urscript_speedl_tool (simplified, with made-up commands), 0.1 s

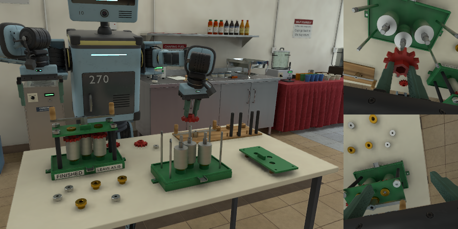R -445 214 930, 0 100 0, -92 0 -39, 110. L 78 281 1037, -11 96 24, -92 0 -40, 27. Base. Camera 540, 0 27 96, 100 -1 0

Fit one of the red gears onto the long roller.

right: speedl(in_tool([0.000, 0.000, 0.000, 0.00, 0.00, 0.00]), a=5)
right: rq_move(0)
left: speedl(in_tool([0.012, 0.002, 0.030, 0.00, 0.00, 0.00]), a=5)
left: rq_move(252)
set_base([0.000, 0.000, 0.00])
